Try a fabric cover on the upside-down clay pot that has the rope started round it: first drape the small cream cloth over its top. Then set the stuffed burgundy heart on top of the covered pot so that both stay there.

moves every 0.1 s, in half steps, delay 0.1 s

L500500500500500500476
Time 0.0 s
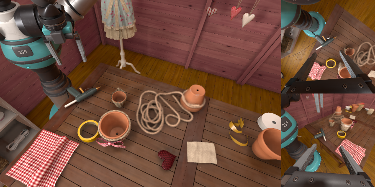C552 R373601323576558529532505405080e278599339 L434596362501600500598499522080e478533414

L511498494498492500500
L530498484494478499500
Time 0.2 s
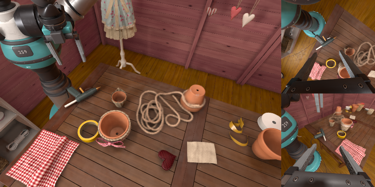C552 R373601323576558529532505406080e278599339 L434596362501600500597499523072e478533414

L545498477491464498500
L556498471489454498500
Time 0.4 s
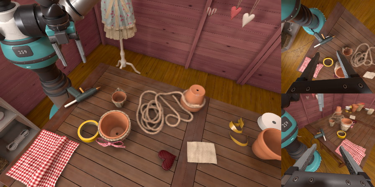C552 R373601323576558529532505405080e278599339 L438596360501600497594500533056e479535415

L563500468487446498500
L569504468485442499500
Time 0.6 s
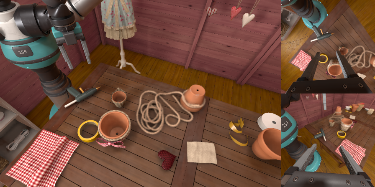C552 R373601323576558529532505405080e278599338 L443595358502600495589500546056e480538417

L571506468484440499500e510530520
L573510466482440499500
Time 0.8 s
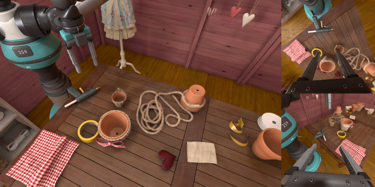C552 R373601323576558529532505405080e278599338 L453596353505599489573504568056e482542419

L573512466482440499500
L573514466482440501500
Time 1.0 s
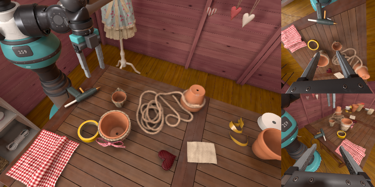C552 R373601323576558529532505405080e278599339 L461597350508598483555510583056e483545421

L571516466480440502500
L571520466480442504500
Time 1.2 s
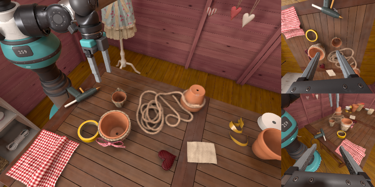C552 R373601323576558529532505405080e278599339 L469599346512597478535516592056e484548423

L571520466479442506500
L571522466477442508500
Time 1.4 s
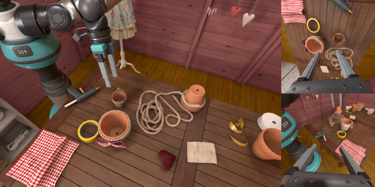C552 R373601323576558529532505405080e278599339 L477601343515595474513524596056e484549424

L571522466477442508500
L571524466478444510500
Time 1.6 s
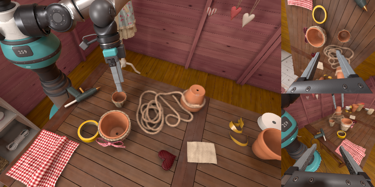C552 R373601323576558529532505405080e278599339 L483603340518594470496531595056e484551424

L571526466476444513500
L569526467474444515500
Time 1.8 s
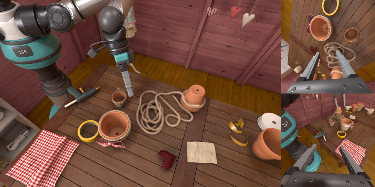C552 R373601323576558529532505405080e278599339 L492605336521592466475538589056e485552424

L569528465474444515500
L569530465476444515500
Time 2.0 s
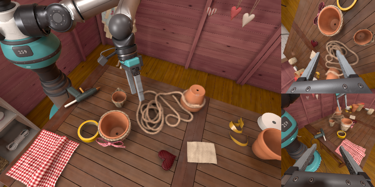C552 R373601323576558529532505405080e278599339 L501609332524589461450546574056e486554423

L567532467475446517500
L567534467473446519500
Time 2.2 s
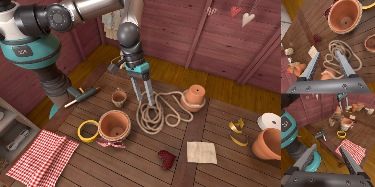C552 R373601323576558529532505405080e278599339 L509612328527587459434548557056e487557421

L565536465474446521500
L565540465475446521500
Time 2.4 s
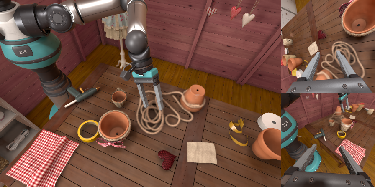C552 R373601323576558529532505405080e278599339 L517616325530584455420548537056e489562419

L563538466474446521500
L561536466472446522500
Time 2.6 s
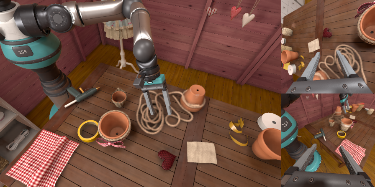C552 R373601323576558529532505405080e278599339 L524621321532583454411543515056e490568415

L559534466472448522500
L556534465474448521500
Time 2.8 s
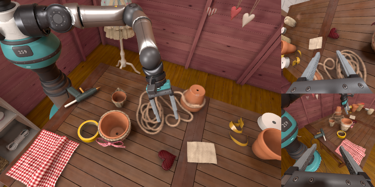C552 R373601323576558529532505405080e278599339 L530625318535580451407536492056e491575412

L553530468474448523500
L547526471472450524500
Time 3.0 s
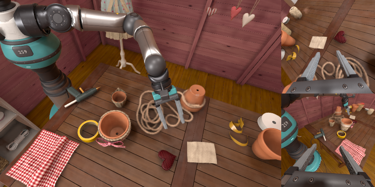C552 R373601323576558529532505405080e278599339 L537629315537578450408525471056e491582408

L542520474474454521500
L536518477476458523500
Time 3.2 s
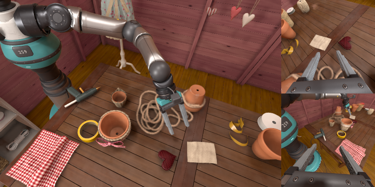C552 R373601323576558529532505405080e278599339 L542632312540576449413513452056e491588404

L524512485483472516500
L509506494493488505500
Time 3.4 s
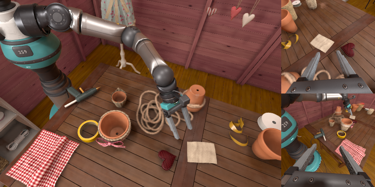C552 R373601323576558529532505405080e278599339 L545634310541575449421501439056e490592400

hold
hold
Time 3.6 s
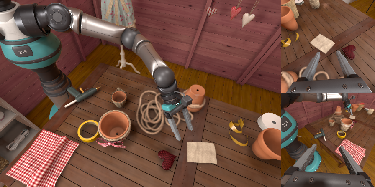C552 R373601323576558529532505405080e278599339 L546634310541575448422500437056e489593399

L502500500500500500494
L509506494
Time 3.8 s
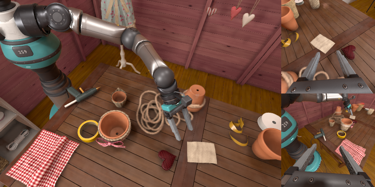C552 R373601323576558529532505405080e278599339 L546634309542575449422500437056e489593399

L519516484500500498500
L532528474497498496500
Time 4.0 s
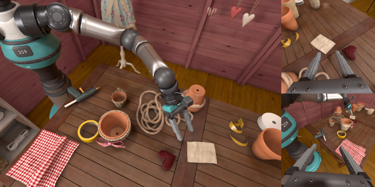C552 R373601323576558529532505405080e278599339 L547635309542575449423500437050e489594398

L543536467497498496500
L540538466497498496500
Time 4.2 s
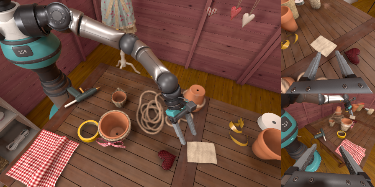C552 R373601323576558529532505405080e278599339 L550638307543574448423500436050e488596393

L533534471
L523530481
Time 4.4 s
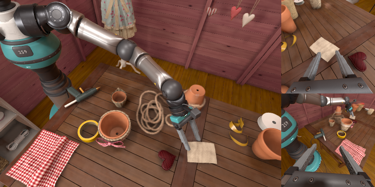C552 R373601323576558529532505405080e278599339 L556643303544573448423500436050e486598386

L512528488500500498500
L505524493
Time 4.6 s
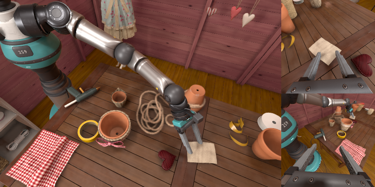C552 R373601323576558529532505405080e278599339 L558647301544573448424500436050e484599380

L502520500
L500510500
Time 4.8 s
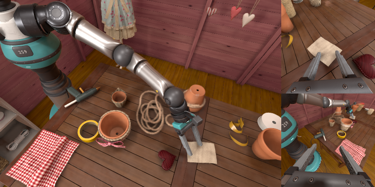C552 R373601323576558529532505405080e278599339 L558650301544573448423500436050e483599377

hold
hold
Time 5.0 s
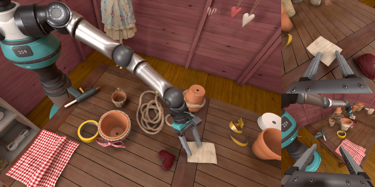C552 R373601323576558529532505405080e278599339 L558650301544573448424500436050e482600377

L500504500
L502508500
L500508500
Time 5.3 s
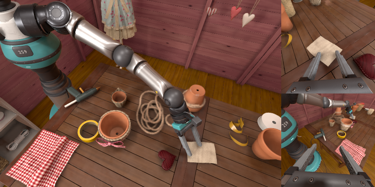C552 R373601323576558529532505405080e278599339 L558651301544573448424500436050e482600377

hold
hold
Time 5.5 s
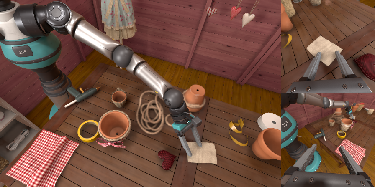C552 R373601323576558529532505405080e278599339 L558651301544573448424500436050e482600377

L500508500500500502493
hold
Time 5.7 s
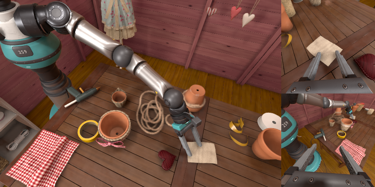C552 R373601323576558529532505405080e278599339 L558651301545573448424500436050e482600377

L498508500500500502493
L496508501502500502493
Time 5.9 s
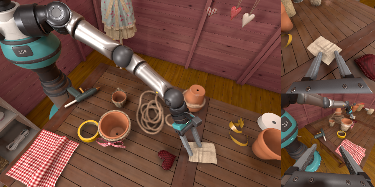C552 R373601323576558529532505405080e278599339 L559651301545572447424500435043e482600376

L496508501502500502493
L496508499500500502493
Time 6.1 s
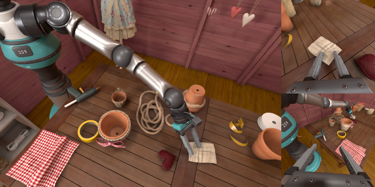C552 R373601323576558529532505405080e278599339 L559651301545573448424500435037e482600376

L498508500500500502493
L498508500500500502493
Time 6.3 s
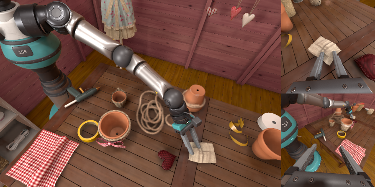C552 R373601323576558529532505405080e278599339 L558651301545573448424501435030e482600376

L498508500502500502493
hold
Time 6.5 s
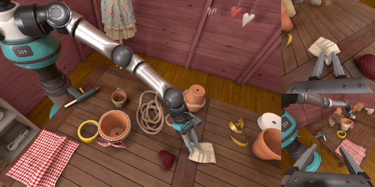C552 R373601323576558529532505405080e278599339 L559651301545572448424500435023e482600376

L496508501500500502493
hold
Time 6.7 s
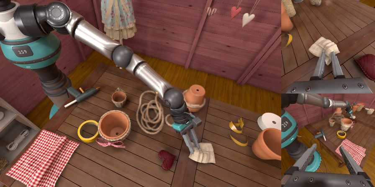C552 R373601323576558529532505405080e278599339 L559651301545573448424501435019e482600376

L498508500502500502496
L498506500
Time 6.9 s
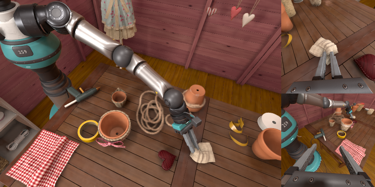C552 R373601323576558529532505405080e278599339 L558651301545572447424500435012e482600377

L496492503500502502497
L496472509500500502500
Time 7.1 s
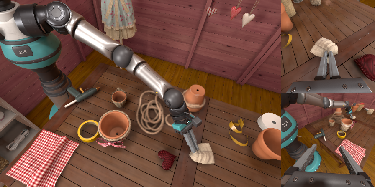C552 R373601323576558529532505405080e278599339 L559651301545573448424500435006e482600376

L501440518500494500500
L503420526500488500500
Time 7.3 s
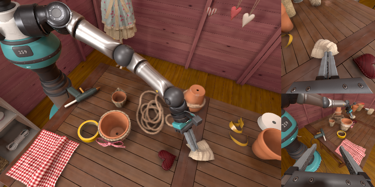C552 R373601323576558529532505405080e278599339 L558650301544573448423500436002e483599379

L508414533500484500497
L511420535500482502504
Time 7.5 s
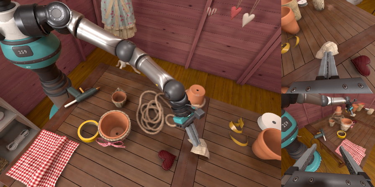C552 R373601323576558529532505405080e278599339 L558639304547573450426500432002e486597384

L509438527500486502500
L505460517500492500500
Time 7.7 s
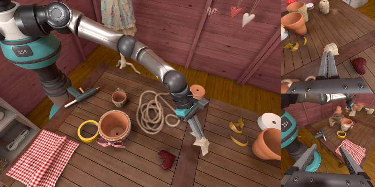C552 R373601323576558529532505405080e278599339 L559630308550573453431500427002e488594387

L504480509
L501494504500498500500
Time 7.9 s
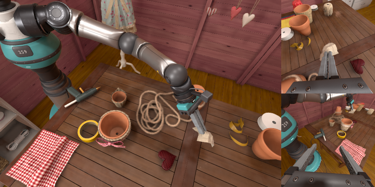C552 R373601323576558529532505405080e278599339 L560625310551573455434500425002e488592389

hold
hold
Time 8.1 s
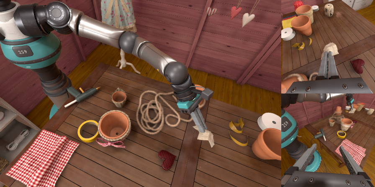C552 R373601323576558529532505405080e278599339 L560624310551573455434500425002e488591389

hold
hold
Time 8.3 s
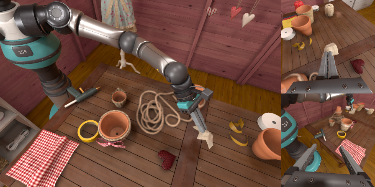C552 R373601323576558529532505405080e278599339 L560624310552573455434500424002e488591389

hold
hold
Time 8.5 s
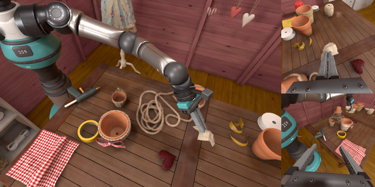C552 R373601323576558529532505405080e278599339 L560624310552573455434500425002e488591389

hold
hold
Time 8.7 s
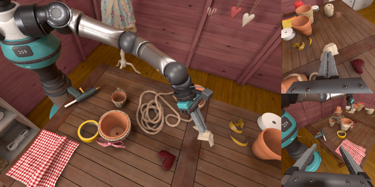C552 R373601323576558529532505405080e278599339 L560624310551573455434500425002e488591389

hold
hold
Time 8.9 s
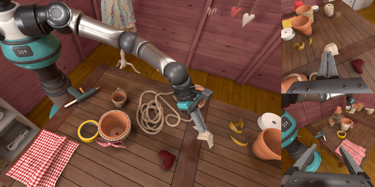C552 R373601323576558529532505405080e278599339 L560624310551573455434500425002e488591389

hold
hold
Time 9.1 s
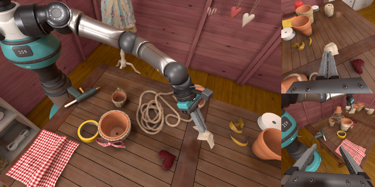C552 R373601323576558529532505405080e278599339 L560624310551573455434500425002e488591389

hold
hold
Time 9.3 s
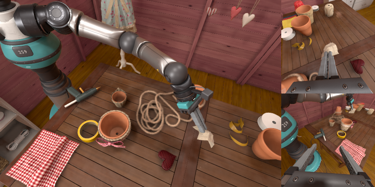C552 R373601323576558529532505405080e278599339 L560624310551573455434500425002e488591389

hold
hold
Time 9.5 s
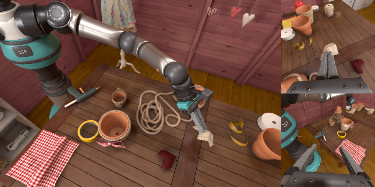C552 R373601323576558529532505405080e278599339 L560625310551573455434500425002e488591389

hold
hold
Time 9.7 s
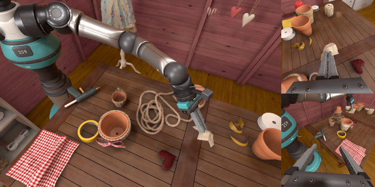C552 R373601323576558529532505405080e278599339 L560625310551573455434500425002e488591389

hold
hold
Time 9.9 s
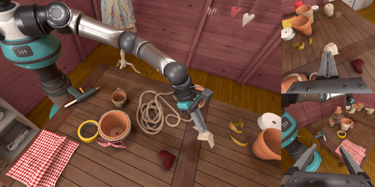C552 R373601323576558529532505405080e278599339 L560625310551573455434500425002e488591389

hold
hold
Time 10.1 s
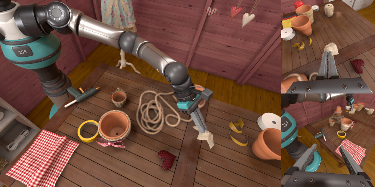C552 R373601323576558529532505405080e278599339 L560625310551573455434500425002e488591389

hold
hold
